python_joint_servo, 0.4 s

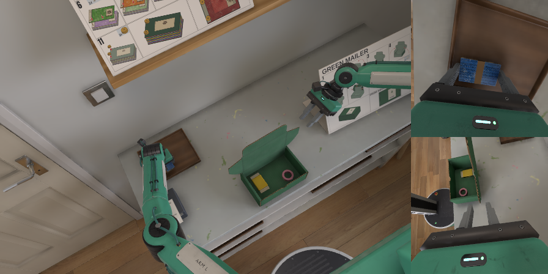R joints 78 55 -93 96 117 -55 -64, 591 -207 193, -2 63 -77, 100 3 0, 30. L joints 71 26 -96 39 86 -56 21, 800 349 20, 20 2 -98, 8 -100 -1, 89. Torso joints 731. Base. Camera 181 282 1186, 48 -12 -87, -47 -87 -14
right.servo_j([1.360, 0.961, -1.628, 1.681, 2.043, -0.962, -1.119])
right.gripper.move(0.030)
left.servo_j([1.238, 0.455, -1.682, 0.683, 1.496, -0.985, 0.359])
left.gripper.move(0.089)
torso.move(0.731)
base.move(0.000, 0.000, 0.000)

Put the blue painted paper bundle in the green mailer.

right.servo_j([1.360, 0.962, -1.628, 1.682, 2.043, -0.962, -1.118])
left.servo_j([1.341, 0.555, -1.741, 0.905, 1.485, -1.033, 0.488])
left.gripper.move(0.082)
